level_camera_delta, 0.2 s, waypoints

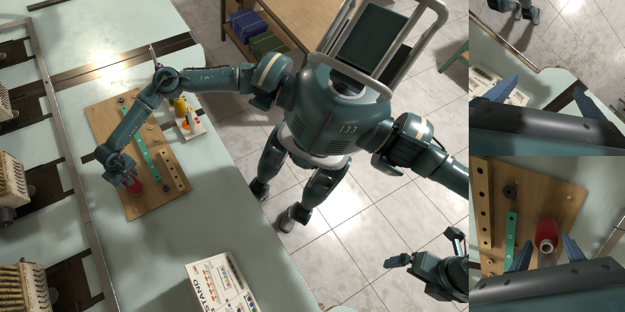R -384 958 383, -1 100 1, -53 0 -85, 57. L 447 683 26, 0 100 0, 85 0 -53, 110. Base. Camera 1068, 2 89 46, 100 -3 0

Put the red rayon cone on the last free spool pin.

R500500500 L500500500 B500500500
